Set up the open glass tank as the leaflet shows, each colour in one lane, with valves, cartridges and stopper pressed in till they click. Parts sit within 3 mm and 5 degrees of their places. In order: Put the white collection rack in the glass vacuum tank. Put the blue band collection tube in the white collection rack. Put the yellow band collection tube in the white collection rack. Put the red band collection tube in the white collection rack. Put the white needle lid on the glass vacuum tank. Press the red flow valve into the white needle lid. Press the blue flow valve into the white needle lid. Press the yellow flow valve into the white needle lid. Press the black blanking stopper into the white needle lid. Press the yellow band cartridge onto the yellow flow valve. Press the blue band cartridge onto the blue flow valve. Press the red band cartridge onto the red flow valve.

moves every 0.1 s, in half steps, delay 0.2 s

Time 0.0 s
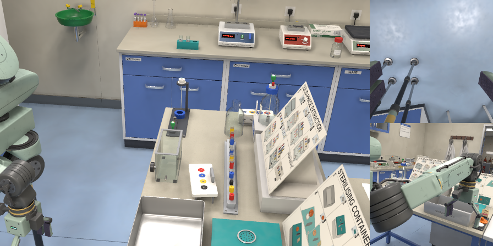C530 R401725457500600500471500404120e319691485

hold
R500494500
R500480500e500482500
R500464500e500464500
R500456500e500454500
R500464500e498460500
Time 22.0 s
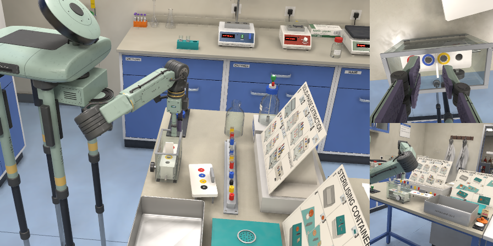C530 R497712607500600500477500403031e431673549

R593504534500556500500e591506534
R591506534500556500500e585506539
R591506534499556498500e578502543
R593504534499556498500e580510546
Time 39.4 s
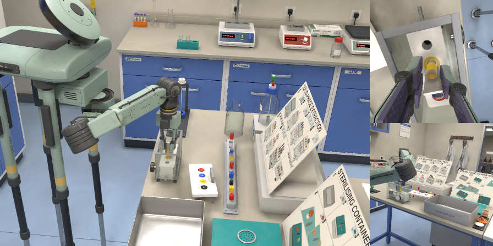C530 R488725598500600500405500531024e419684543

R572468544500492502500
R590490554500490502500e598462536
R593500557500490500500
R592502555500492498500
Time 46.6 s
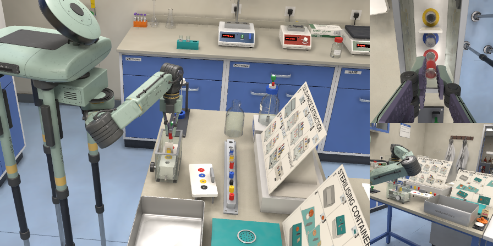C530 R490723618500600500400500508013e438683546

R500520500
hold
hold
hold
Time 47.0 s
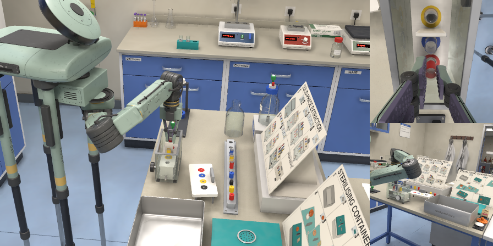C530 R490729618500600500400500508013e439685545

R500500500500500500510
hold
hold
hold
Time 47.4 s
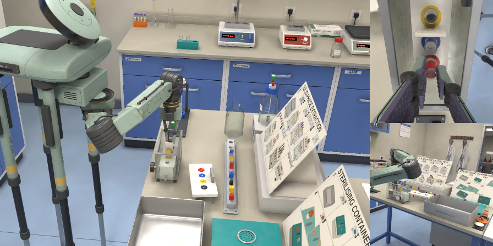C530 R490729618500600500400500508015e438685545

hold
hold
hold
hold
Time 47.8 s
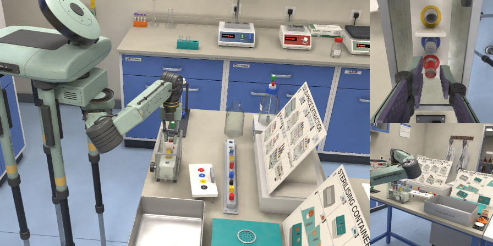C530 R490729618500600500400500508023e438685545

hold
R500482500
R500460498
R503432495
R511420488500498500506
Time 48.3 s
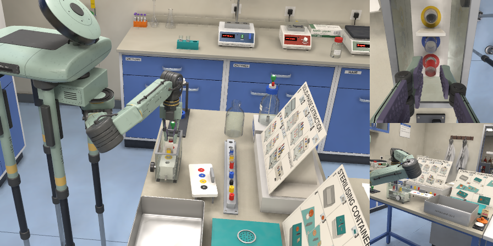C530 R490727618500600500400500508023e438684546

R533436467502496500500
R555466441500494500500
R569490426500492502500e498498500
R572500422500492500500e491486504
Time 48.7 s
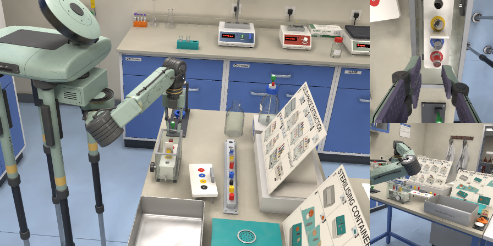C530 R495713613500600500400500506030e438680547

R572502420498492500500e501494502
R572502420498492500500e516510500
R574504421499492498500e526514502
R572506422499494498500
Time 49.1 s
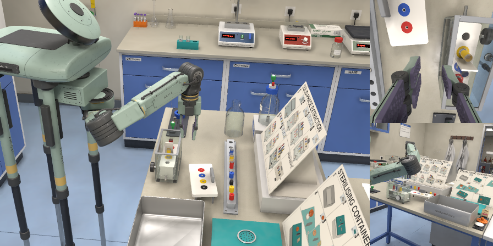C530 R509712597499600501400499500029e439680548

R572510420498492500500
R569520424498492500500
R555546443499494498500e516510502
R536566461499496498500e499504498
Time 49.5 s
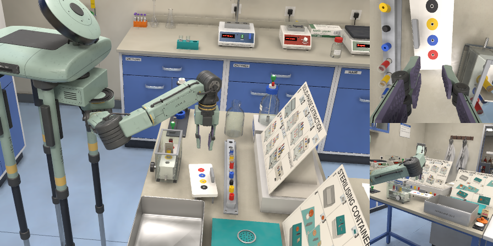C530 R526714579499600501400499495029e447684548

R517562479e493508494
R506548491e494514492
R502524499
hold
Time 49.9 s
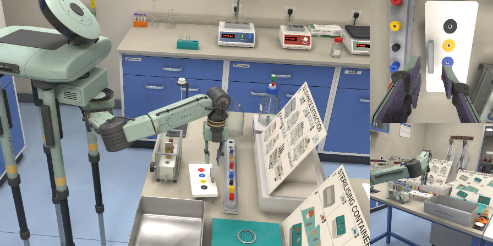C530 R531725573499600501400499493029e447686548

hold
R500516500
R500534500
R498550500
R500552498
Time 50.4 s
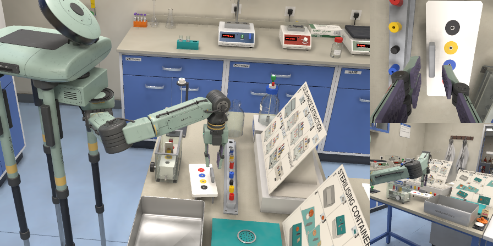C530 R531728573500600500400500493029e447687547

R498548500
R500536500e495514495
R500518500e496500499
Re496500499
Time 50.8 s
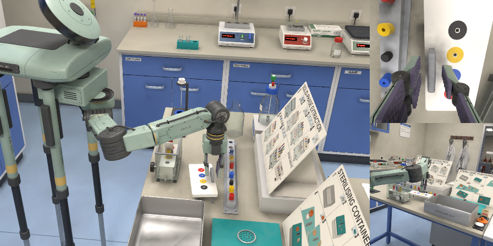C530 R531738573500600500400500493029e446693545

R500500500
R500500500500500500470
hold
hold
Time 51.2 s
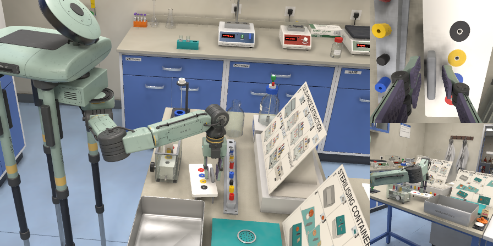C530 R531741573500600500400500493029e446693545

hold
hold
hold
hold
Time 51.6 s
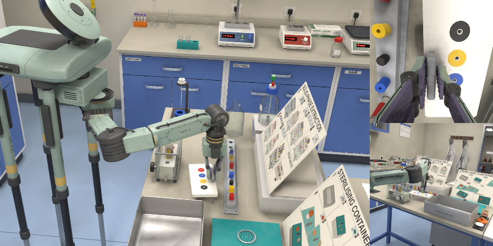C530 R531741573500600500400500493011e446693545

hold
hold
hold
R500480500
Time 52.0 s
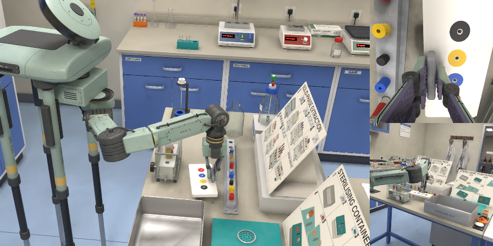C530 R531741573500600500400500493010e446693545

R500456500
R500426502
R500404502e506450518
R495392503e505442522
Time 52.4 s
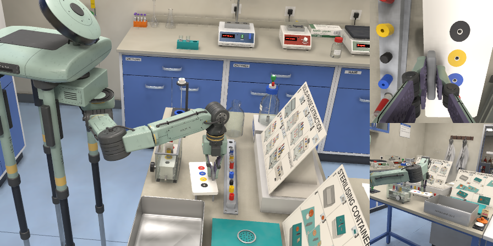C530 R531737573500600500400500493010e446692546

R489392510500502500500e503444523
R474404525500504500500e492450519
R457418541498506501500
R439442558498508501500
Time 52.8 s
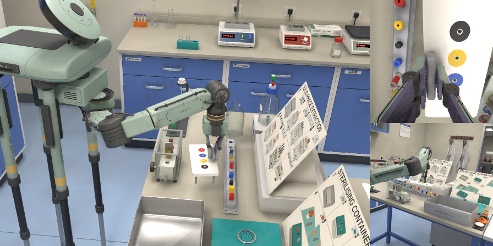C530 R529713575501600501400501494010e446679551

R427466567500510500500
R421484572502510500500e451478497
R421494572501510502500e455478500
R421498574501512502500e459480501
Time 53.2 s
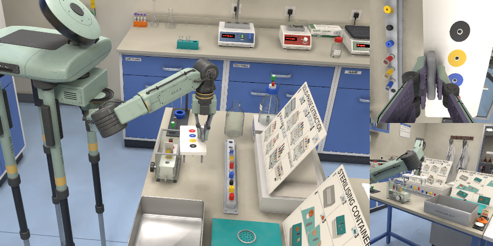C530 R516702587501600499400501500010e438672551

R429502567501510502500e465484502
R448510547501508502500
R471518528
R487514511
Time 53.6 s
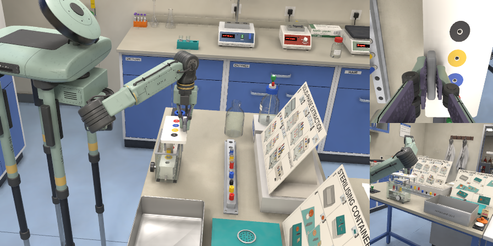C530 R502702600501600499400501506010e431669551

hold
hold
hold
R500510500
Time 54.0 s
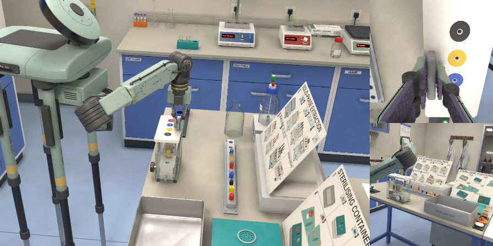C530 R498704604500600500400500508010e429669551

R500520500
R500528500
R502534500
R500540500
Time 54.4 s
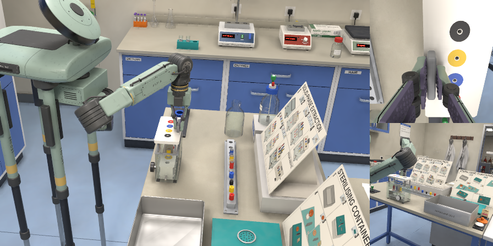C530 R498706604500600500400500508010e429670550

R500540500
R500530500
R500518500
hold
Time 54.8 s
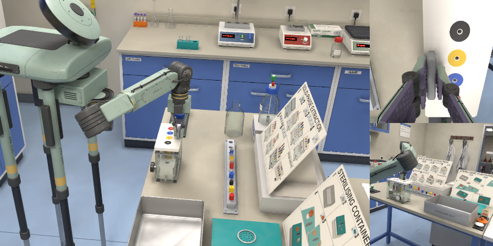C530 R498715604500600500400500508010e430674549

hold
hold
R500500500500500500517
hold
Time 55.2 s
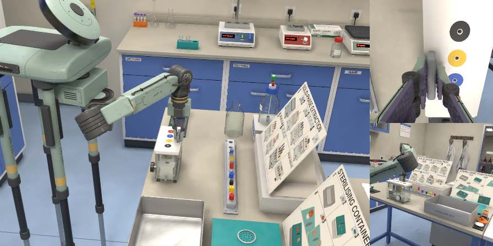C530 R498717604500600500400500508010e430675548

hold
hold
hold
hold
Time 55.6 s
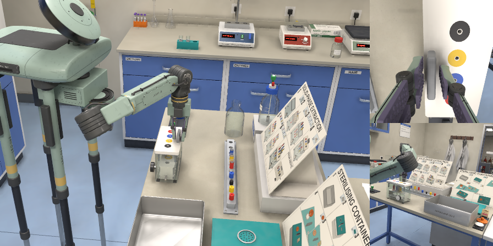C530 R498717604500600500400500508028e430675548

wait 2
R500482500
R500460498500500500504
R509440490
R522436474
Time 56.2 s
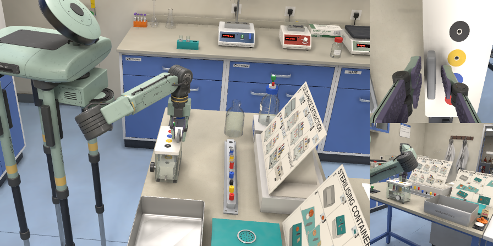C530 R498716604500600500400500508028e430674548

R544462451e517490508
R561498434e522506501
R569520426e528518496
R572528422e532524495
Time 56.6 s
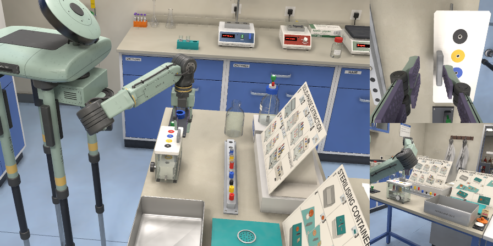C530 R503705598500600500400500508032e432671550

R570534422e534526496
R566538427e534528496
R569540426e537526499
R568540428
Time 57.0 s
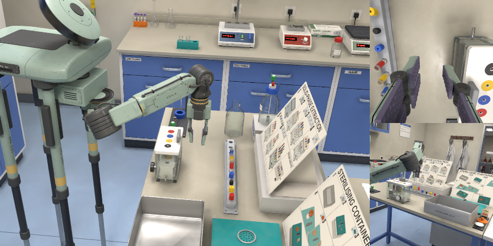C530 R517709583499600501400499508032e438676549

R569540426
R569542424
R567542425
R564544431e546522513
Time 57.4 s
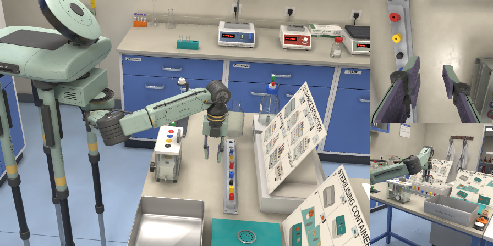C530 R533718565499600501400499508032e450683550

R553558443
R541570456
R522564476
R510546492
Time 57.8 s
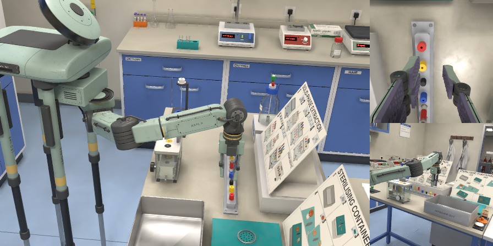C530 R544727553499600501400499508032e457687552

R502524499
R500510500
hold
R500500500
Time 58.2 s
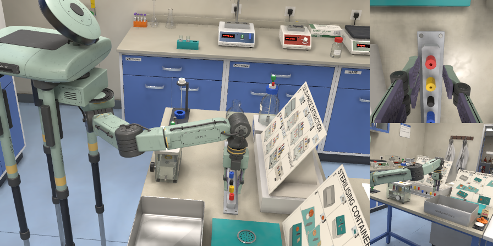C530 R547737550500600500400500508032e458693551

R500502500
R500518500
R500536500e495510495
R502544499
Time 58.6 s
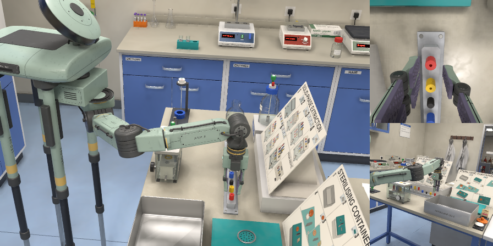C530 R547738550500600500400500508032e458694550

R500538500
R500524500
hold
hold
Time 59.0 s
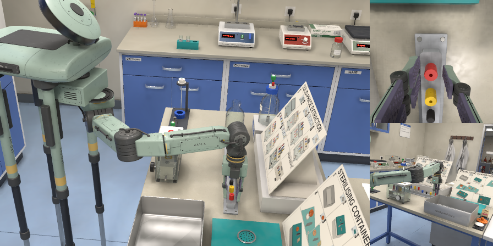C530 R547746550500600500400500508032e458696550

R500500500500500500475
hold
hold
hold
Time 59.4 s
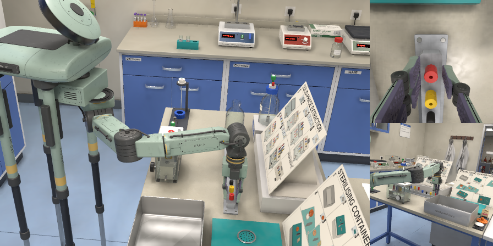C530 R547746550500600500400500508024e458697549

hold
hold
hold
hold
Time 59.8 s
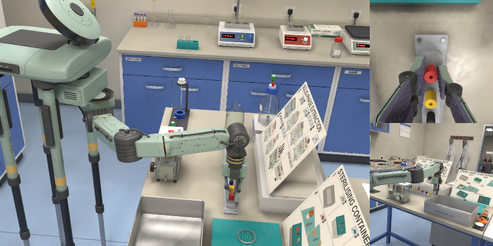C530 R547746550500600500400500508016e458697549

hold
hold
R500482500
R500458502
R497430505
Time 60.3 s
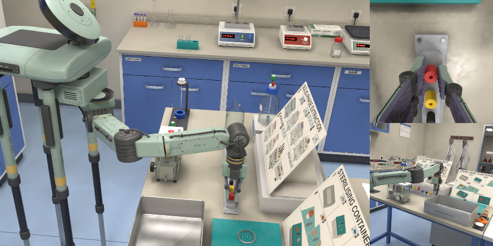C530 R547745550500600500400500508016e458696550

R491414510e501456513
R480408522e491452510
R468412538e482454506
R457428553e469458501
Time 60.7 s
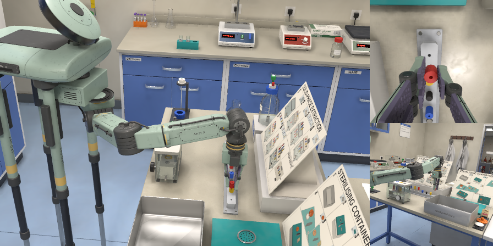C530 R546731552500600500400500508016e458691551

R446442563e462462497
R438454572e458470494
R435458575e458474494
R437464576e462476495
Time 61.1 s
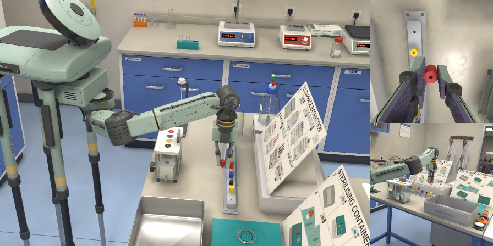C530 R536716563501600499400501508016e451682551

R436464577e464476498
R435466577e467476500
R435470577e469476503
R434476579e470478503
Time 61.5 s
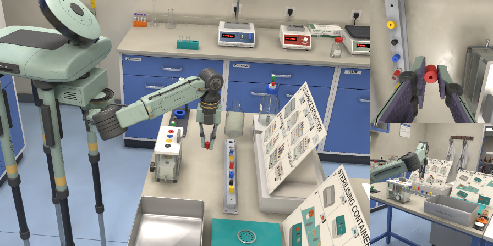C530 R523708579501600499400501508016e443676550

R432482580e472480504
R431490582e474482504
R432496580e478482505
R434498581e480482506
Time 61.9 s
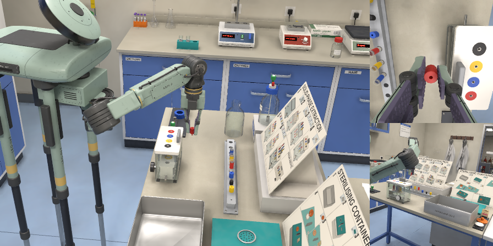C530 R509703596501600499400501508016e436671551

R434502579e484482508
R442518571e496498501
R454534557e517524488
R471540534e521534482
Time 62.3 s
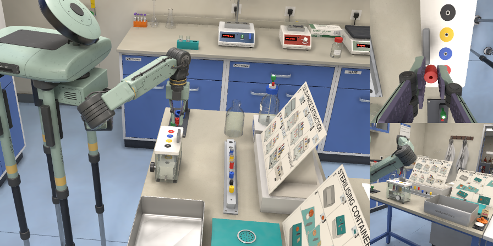C530 R494704614501600499400501508016e431667553

R491536512e511526486
R500522502
hold
hold
